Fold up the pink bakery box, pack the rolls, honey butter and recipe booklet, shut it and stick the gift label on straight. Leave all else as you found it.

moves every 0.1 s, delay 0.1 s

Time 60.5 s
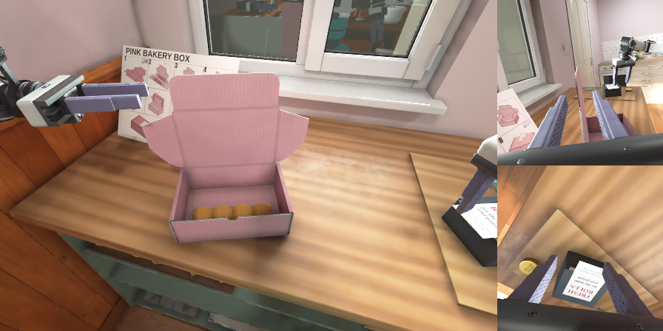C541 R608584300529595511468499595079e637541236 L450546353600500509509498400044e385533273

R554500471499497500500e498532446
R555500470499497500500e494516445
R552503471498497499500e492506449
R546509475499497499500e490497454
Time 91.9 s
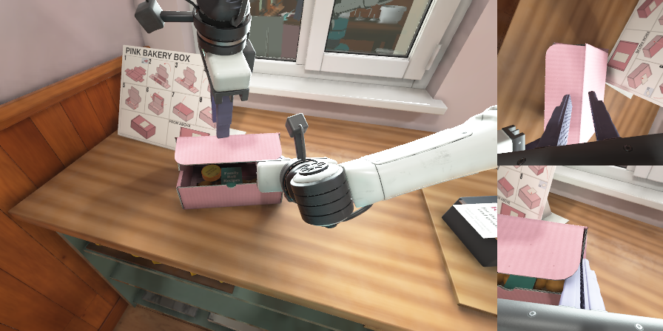C541 R517586352493552585600501508002e593526298 L488560347491595529477469592037e433496283

R500500500501500501514 L506519502493506498500
L500519502494501499500
R500499499 L500514501495500499500
R500499499500500500500 L500507500
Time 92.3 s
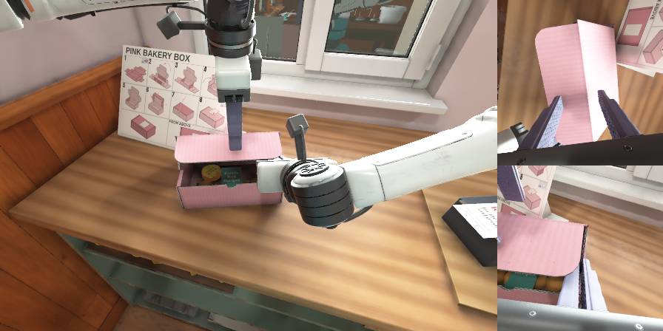C541 R517586352493551585600501507016e593527298 L492567348499599516492484598061e437505288

R500498497
R501493489e500493499 L499501500500500500500
R502488481e500491498
R504489482e503494497
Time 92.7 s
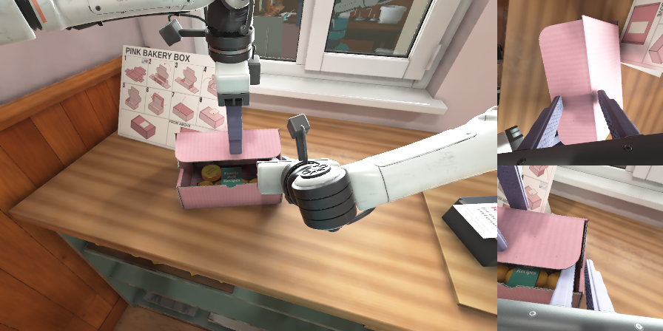C541 R517584349493551586600501508016e593525298 L492569348499599515491485599061e437505288

R508493489e508496495 L500500500
R516496496e517496490
R521498502500499500484
R512505512498492500500
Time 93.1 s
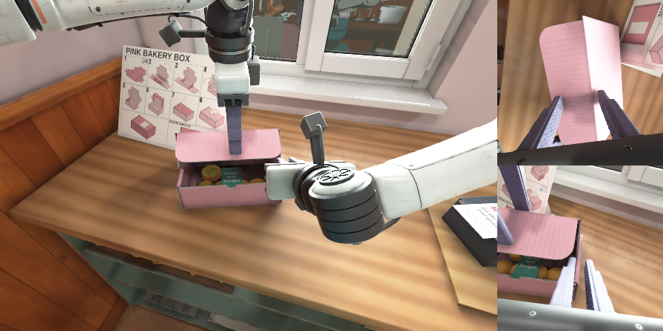C541 R523580345493551585600501508016e600523294 L492568348499599515491485599061e437505288

R499513521497485499500
R494516525497481498500
R494515523497481498500e518502486
R496509513498488499500
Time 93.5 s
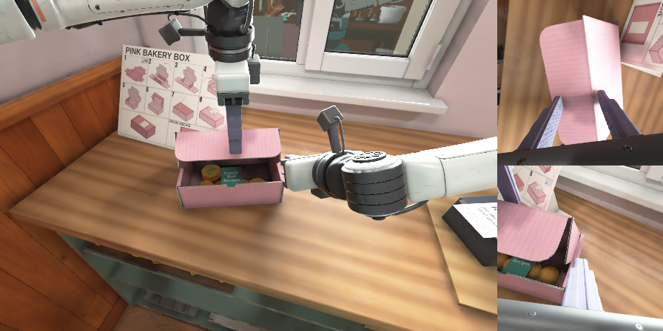C541 R523585352478555581597500526000e609525288 L492568348499599515491485599061e437505288

R498503504
hold
hold
R496505500
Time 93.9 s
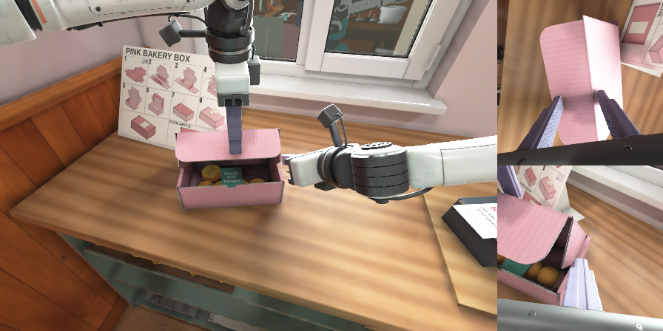C541 R522587356470556577593500536000e611525286 L492568348499599515491485599061e437505288

R492511499500501501500 L500502501499500500505
R494512499 L499509503496500500500
R498512500 L499517504494501500500
R499510500 L499519505499501500500
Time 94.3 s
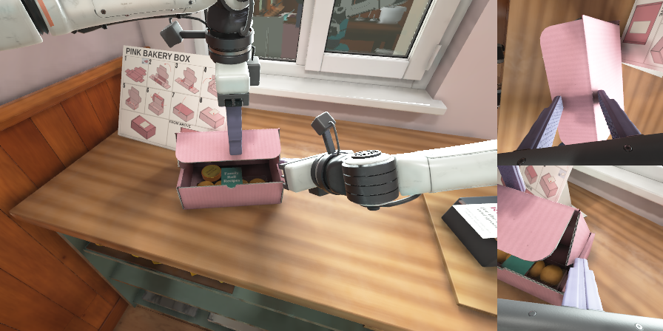C541 R520591356471555578594500535000e609529289 L492571349499599511491489599061e440509290

R500511500499500499500 L499518506505500500490
L499515507509500501500
L499514506510500501482
L499512507510500501500e491493496
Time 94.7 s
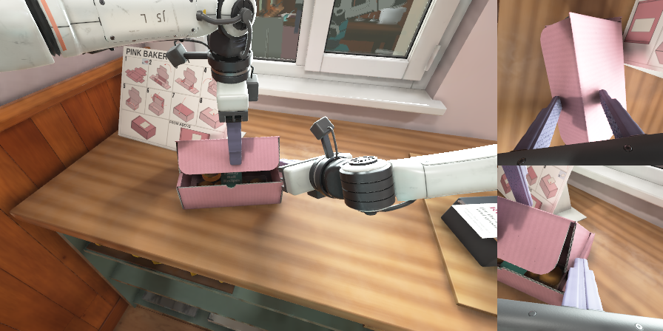C541 R520591356471554579594500535000e609530289 L492578351498598519492481598066e435509290

L499509507509500501500
L500507505507500501500
R500511499 L500506506506500500500
hold
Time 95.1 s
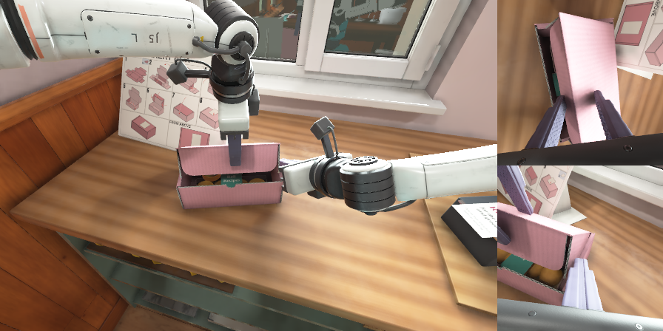C540 R520591356471554579594500535000e609530289 L492581353497595531493469595049e433506289

hold
hold
L499506501503500500500
L499510499505500501505
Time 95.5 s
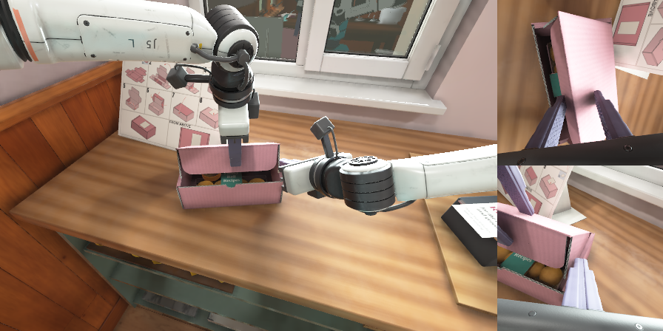C541 R520591356471554579594500535000e609530289 L492581353497594533492467594049e433506289

L499512497505500501500
L499513496503500500507
L499513496502500500500
L499512495499500500523
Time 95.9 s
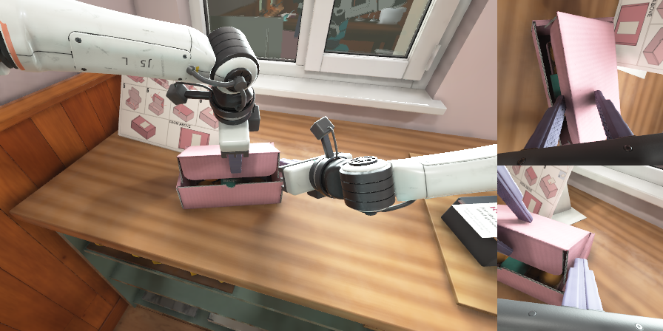C541 R520591356471554579594500535000e609530289 L492585351497592540493460591053e431505288

L499507493487499500500
L500500491475499499510
R500509499 L502501488473500498500
R500506500 L502505489478501498500
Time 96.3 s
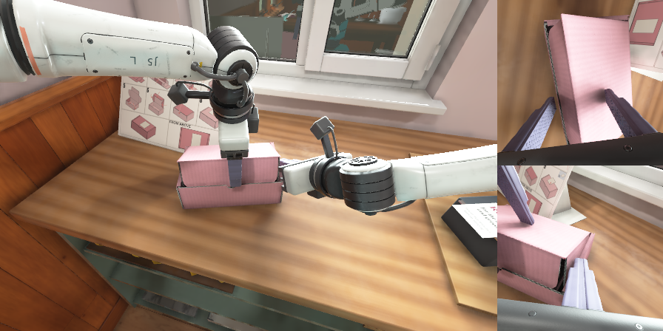C541 R520591356471554579594500535000e609530289 L491587348497597524492476597087e433509290

R501500500e498492500 L502510491486501498500
R505494500e502489496 L502513493492500499500
R515488501 L502515495
R526483502 L501515497
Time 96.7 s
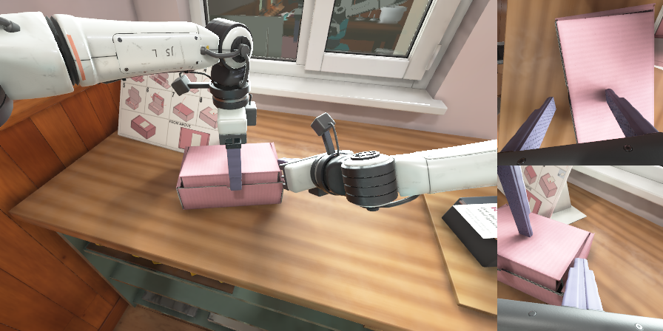C541 R521590356471556578594500535000e609527288 L492590345500600501492499600087e438516292

R531483502 L501511498
R530485502e523495473 L501507499
R518491502e514495483
R506497501 L500503499
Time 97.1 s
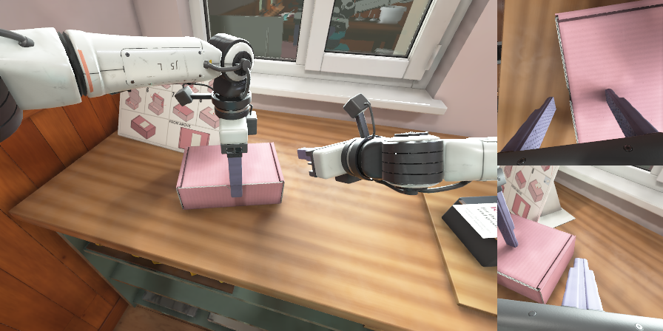C541 R534582357471556578594500535000e621524276 L492594344500600501491499600087e437518293

hold
hold
hold
R521488495506498491530 L494489499500506501460
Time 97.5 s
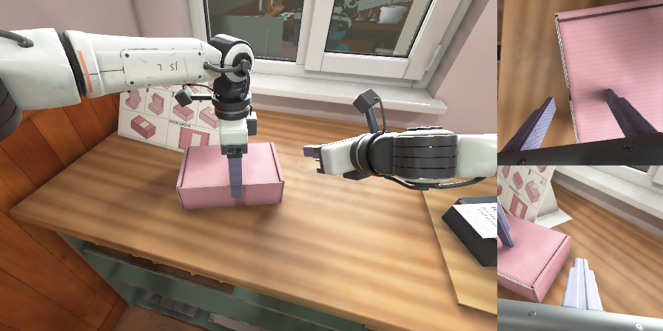C541 R535582357471556578594500535000e621524276 L492594344500600501492499600087e437518293

R544475491512496481500e528510462 L487478498501512503460
R555472497514495478500e529515455 L479478498503519504460
R558478506513495477500e523512456 L473488498504524506460
R559483507512495478500e520518453 L469494499505526506472
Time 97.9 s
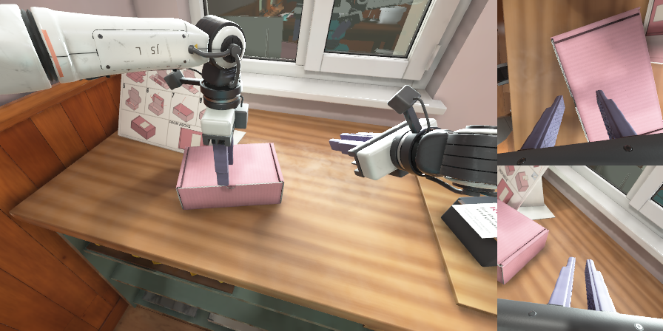C541 R557571356481548586585464538030e632529257 L483587343495600506519495598037e430512291

R561486500511496479500 L469495498505526506500
R562490491510496479500 L470493497505526506500
R561493484510496480500 L470494498504526507500
R558496476509496482500e497545432 L470494498504526507500e473492486
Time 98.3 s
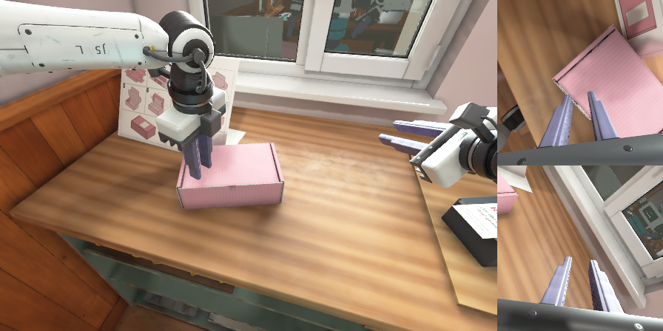C541 R581567354488539591569438536030e637540239 L471585342491598516553491584027e420509287

R555499469508496482500e489537431 L471495498505527506500e470493484
R549501462507496483500e483521428 L471494498505527506500
R543504456507497483500 L471494498505526507500
R536506451507497482500 L472494498505525507500
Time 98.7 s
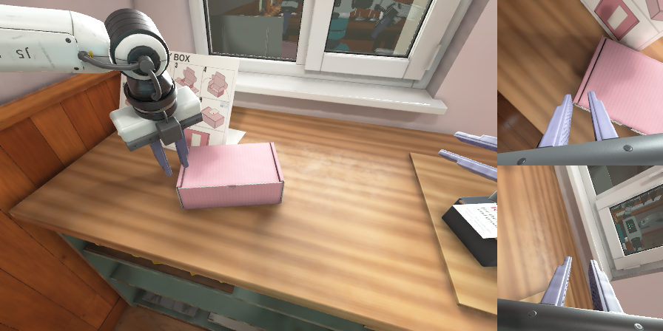C541 R604567339492531595548418531030e633554207 L458582342491595528583492555027e406507280

R528507448506497482500 L473494498505525506500
R513508446506497483500 L472494498504525506500
R496511447506496484500 L473495498504525506500
R488511460504496487500e475455477 L483497498503516504500
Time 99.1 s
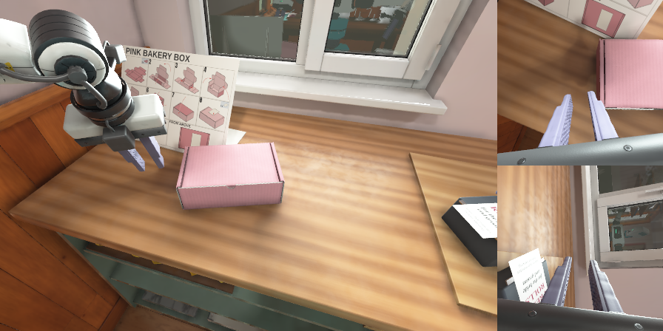C541 R612571312495522597520405523030e615537174 L445579341496592539599499513027e389509268

R492509477503498491500e491459496
R497511486502499493500e498471503 L500500501500501501500
R495510487501498494500e499477505
R493508486501498494500e499479505
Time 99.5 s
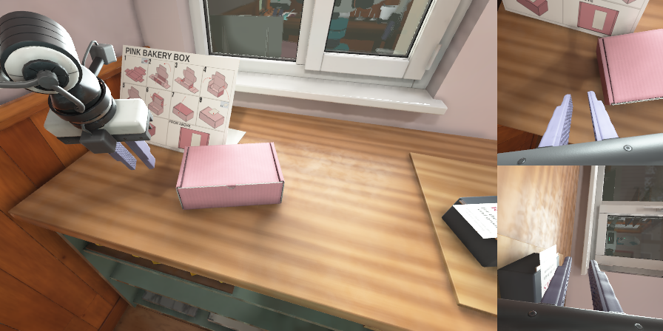C541 R610574304495519598509402520030e612525172 L443578340497591541600500508027e387509267

R493508486502499494500e500482506
R494509487502499494500e501486506
R496519493501499496500e511499511
R498531501e525511523
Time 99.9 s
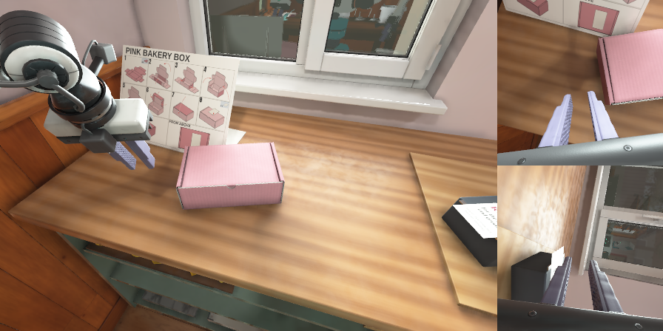C541 R607580298495517598499402517030e613518176 L443578340497591541600500508027e387509267

R499531506e528513528
R500523506e521508524
R500512503e511504514
hold
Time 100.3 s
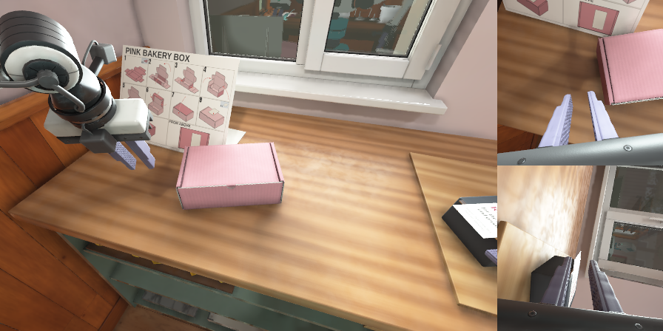C541 R607589300495517598499401517030e622521185 L443578340496591541600500508027e387509267

hold
hold
R501503522500500500494e515507521
R502507542500500500488e525519536
R501508541e520521531
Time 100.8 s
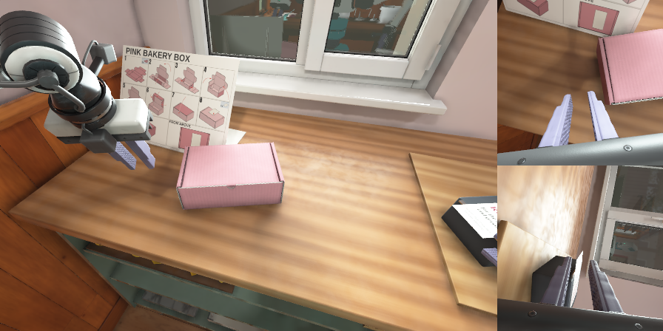C541 R608590304495517598499401517030e626523190 L443578341497591541600500508027e387509267

R500505528500500500482e512516521
R500502514
R500501505500500500488
hold
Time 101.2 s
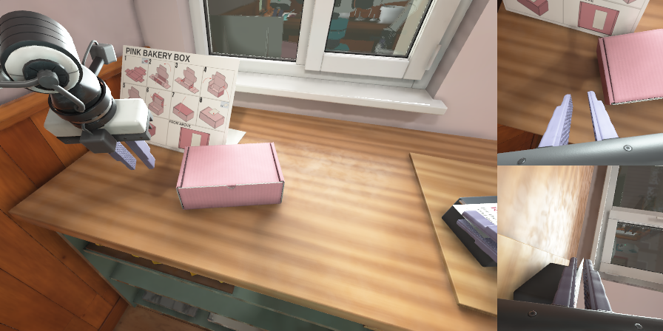C541 R608593317494517598499401517005e632530200 L443578340496591541600500508027e387509267

hold
hold
R500499500
R501492500
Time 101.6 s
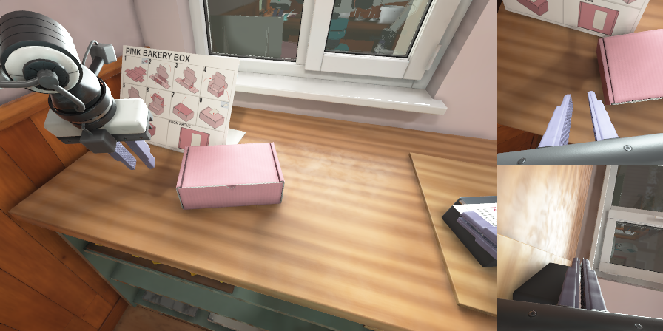C541 R608592317494516599499401516004e632530200 L443578340496591541600500508027e387509267

R503485499
R507481500
R510479500
R513476500
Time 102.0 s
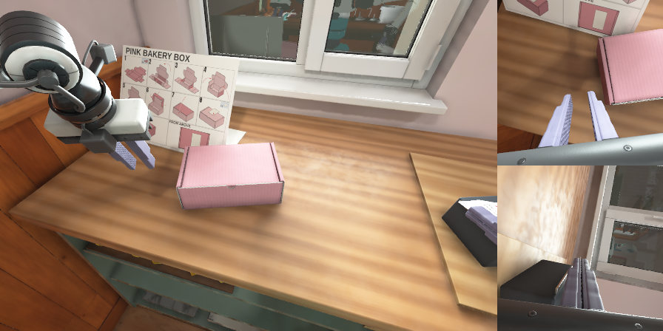C541 R609587317494517598499401517000e630527196 L443578340496591541600500508027e387509267

R514474501e489491483
R508473501e489493484
R499475502500499500500
R475484510501492500500
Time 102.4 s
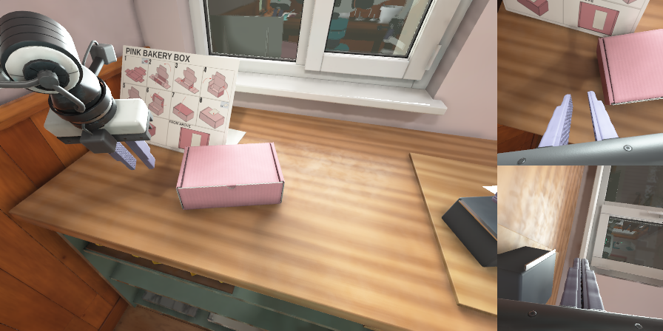C541 R614575318494517598499401517000e625523189 L443578340496591541600500508027e387509267

R452494519502485500500
R441499522503481500500
R440500521503480501500
R440501520502480501500
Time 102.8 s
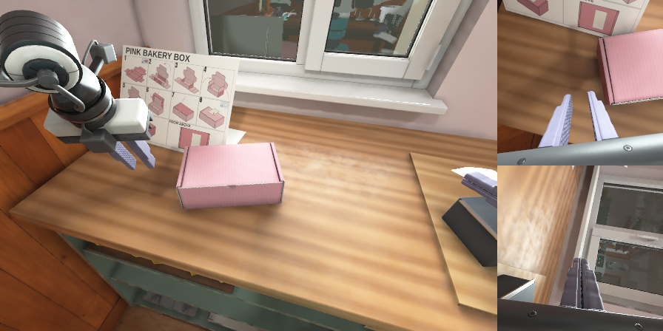C541 R596571324475515596496401515000e629524196 L443578340496591541600500508027e387509267

R439501519502480501500
R438502517502479501500
R439503516502479501500
R439503515502478501500
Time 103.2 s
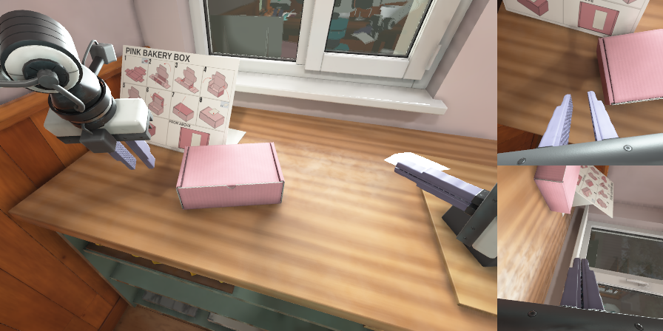C541 R566572334443511581493401509000e637532223 L443578340496591541600500508027e387509267

R439503513501478502500
R438504512501478502500
R438505511501477502500
R439507511501476502500e481524562
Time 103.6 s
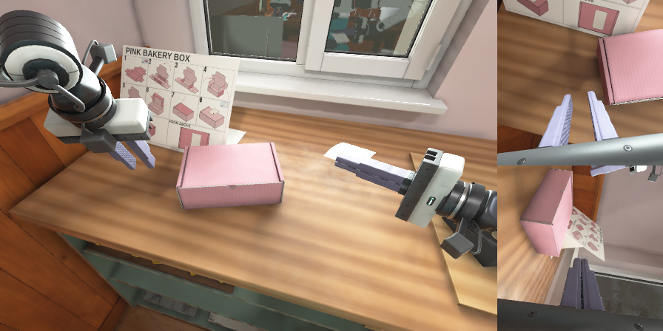C541 R542573339421508561494400505000e637541242 L443578340496591541600500508027e387509267

R438508510501475502500e472510569
R437509509501474502500e461498574
R439511508500474502500e449492574
R444510508500475502500e441495565
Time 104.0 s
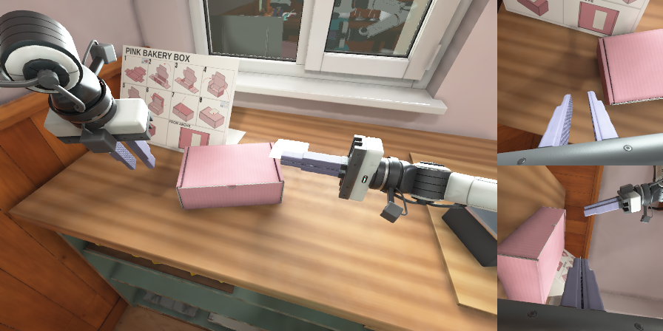C541 R511577344402503522497400501000e618546280 L443578340496591541600500508027e387509267

R449511507500477502500e432497557
R462511505500483502500e441499540
R482508503501492501500e468500518
R497506501
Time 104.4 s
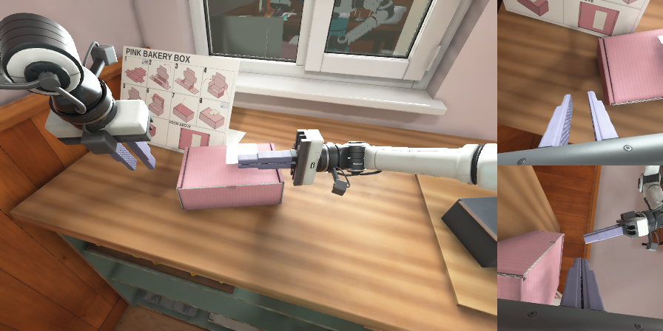C541 R492582347400500491500400500000e595546298 L443579340496591541600500508027e387509267

hold
R500501500
hold
hold
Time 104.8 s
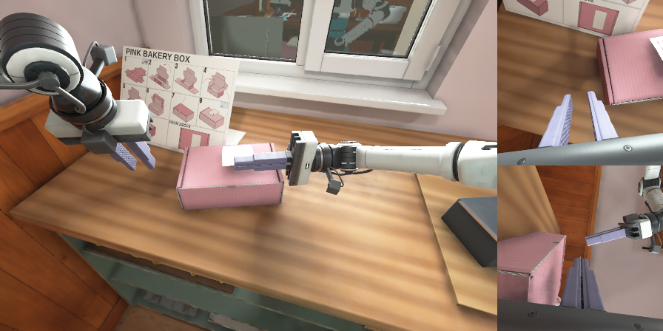C541 R492583347400500491500400500000e594547298 L443579340496591541600500508027e387510267

R500500502499501500500 L523500516498500500500
R499500503498501500500e496496503 L546501532496500500500
R499501504497501500500 L555502537495500500500
R498500504 L554501536496500499500e560502535
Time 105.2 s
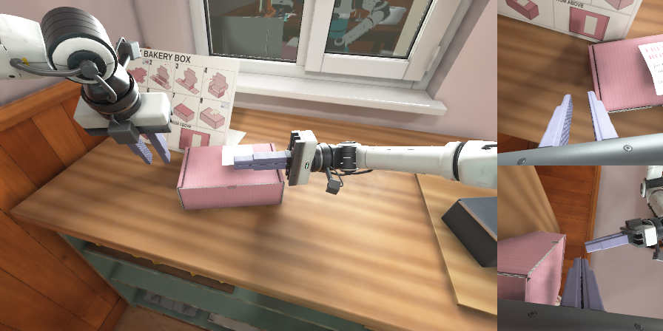C541 R491583348400500492500400501000e594546298 L453579347496593538600500508027e397509276

R498502501498501499500 L554500536497500499500
R500506500496500499500 L553501536497500499500
R501507500496500500500 L546502531497500499500
R500506500497500500500 L537502525498500500500
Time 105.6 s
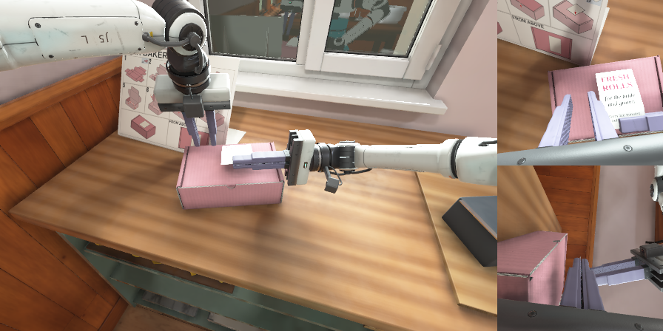C541 R491584349400501493499400506000e593545299 L477579363497595531600500509027e425512290

R500505500498500500500 L532503522499501500500
R500506500498500500500 L524514515
R500508500497500500500 L512529507500500500500
R499505500497500499500 L503530502
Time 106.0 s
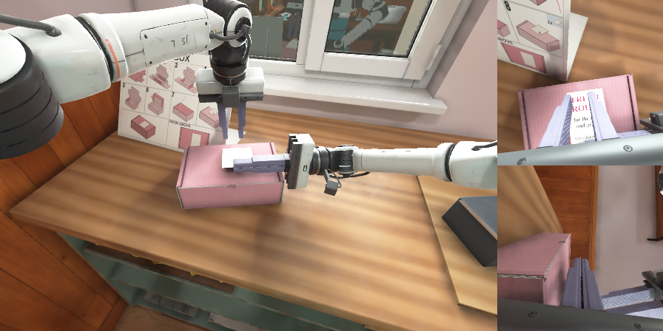C541 R491587349400500493499401510000e591548299 L491584372497596527600500508027e449522293

L501523501
L500516501
R500500500500500500514 L500513500
R500498500 L500510500
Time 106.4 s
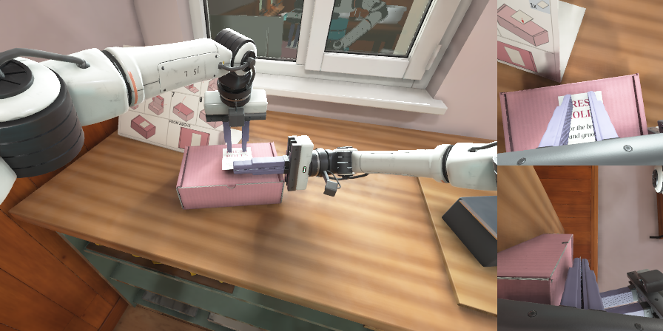C541 R491588349400501493498401512000e591548299 L492592373497596527600500508027e448525294

R500496499
R500494499
R501494500 L500510500
R505496491
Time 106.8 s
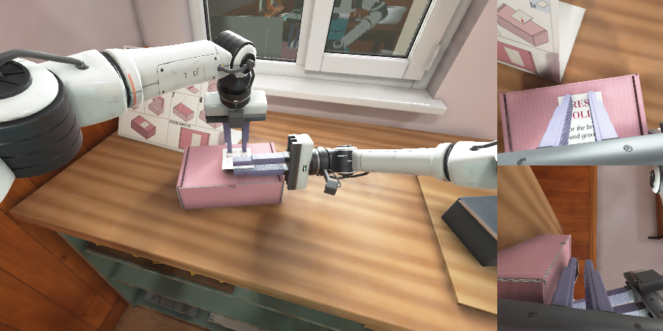C541 R491586349400500492499401512014e592547300 L492593373498596528600500508027e448525295

R510495478e522487490 L500509500
R514487470 L500500497
R516479467500500500540 L500489493
R521479479500499500540 L502490483
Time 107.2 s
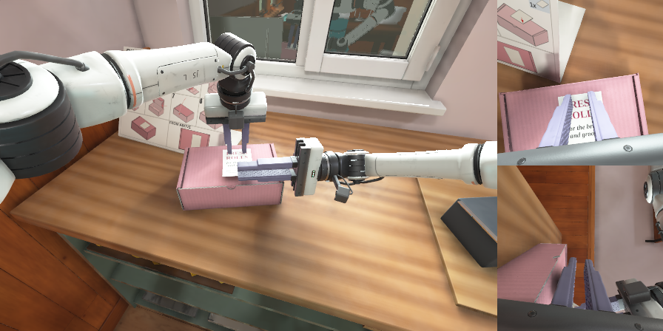C541 R495582338400501493499401512014e605540292 L492593371497596527600500508027e446524294

R527481496500499501540 L502501473
R529484507500499500540 L501514479
R530485509500499500519 L501517491
R530484509 L501511497
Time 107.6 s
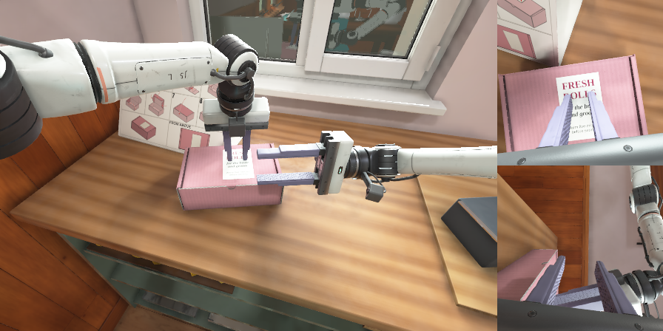C541 R507574336400501493499401512060e612535287 L492594364497596528600500508027e439521294

R530486510 L501509497
R530486510 L501499494
R529486509 L501488489
R519489505 L501490482
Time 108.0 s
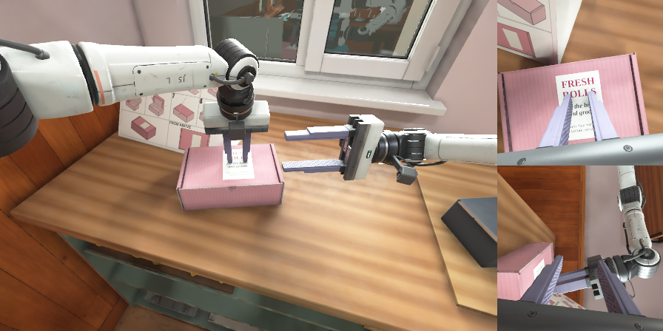C541 R521567340400500493499401512060e615533283 L493593361497596528600500508027e438519293

R507495501 L502503473
L502513479
L501516491
L500511498
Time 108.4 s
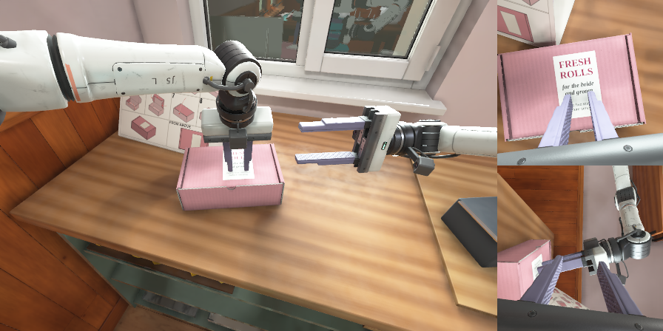C541 R524565341400500492499401512060e616533283 L493594353497596528600500508027e434517293

L500507499
L500494499
L499477498499500500533e501486495
L482467495
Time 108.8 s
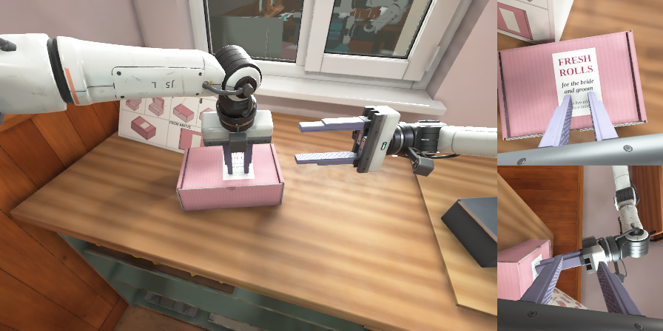C541 R524565341400500492499401512060e616533283 L493593353497596527600500508027e434517292

L460471490
L449476488
L447478486
L448477486
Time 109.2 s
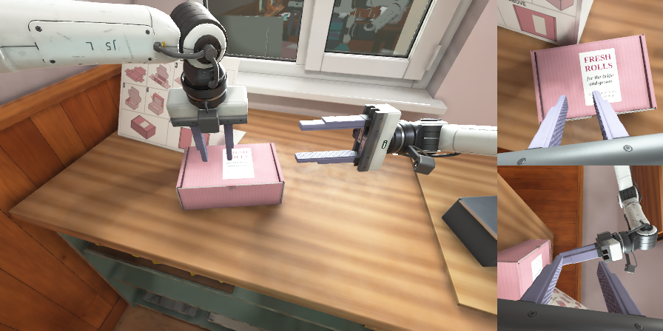C541 R524564341400500492499401512060e616532283 L479580349498596528600500508054e420508287

L448477487
L447478487e461493473
L448479487e464495472
L465485490e477498481
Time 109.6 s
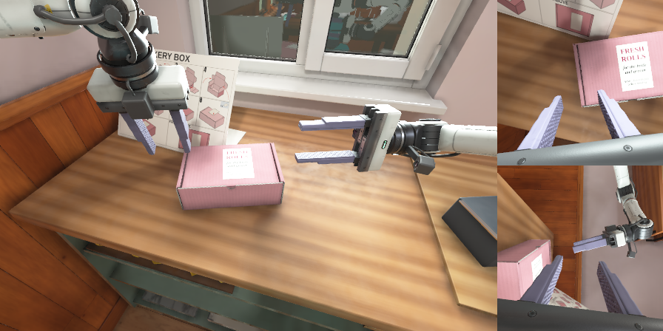C541 R524565341400500492499401512060e616532283 L453569342498596528600500508060e396505272

hold
hold
hold
L499500500
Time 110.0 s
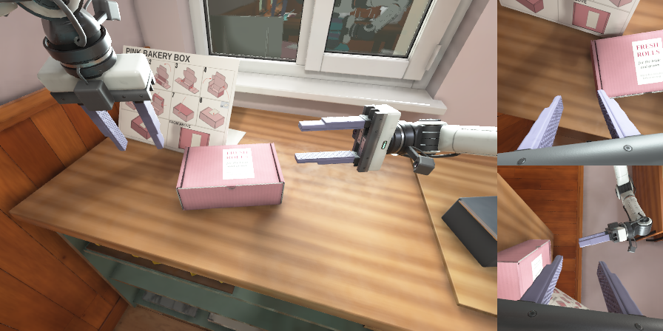C541 R524565341400500492499401512060e616532283 L447566341498596528600500508060e393505271

hold
hold
hold
hold
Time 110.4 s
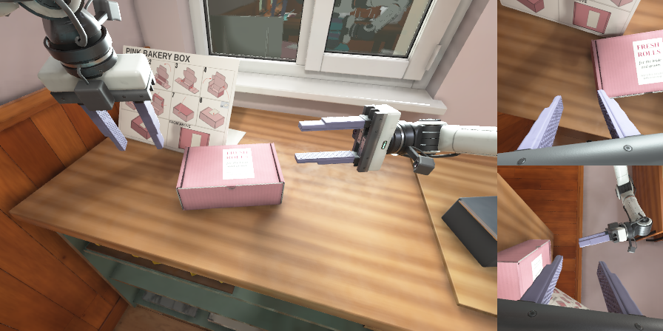C541 R524565341400500492499401512060e616532283 L447566341498596528600500508060e394505271

hold
hold
hold
hold
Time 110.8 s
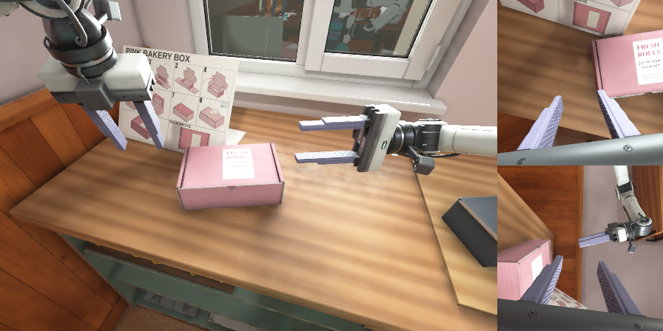C541 R524565341400500492499401512060e616532283 L447566341498596528600500508060e394505271

hold
hold
hold
hold
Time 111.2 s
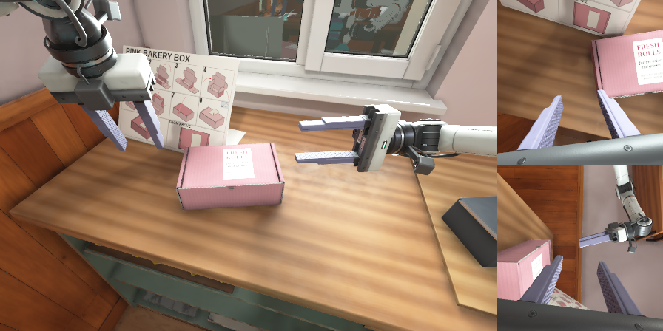C541 R524565341400500492499401512060e616532283 L447566341498596528600500508060e394505271

done
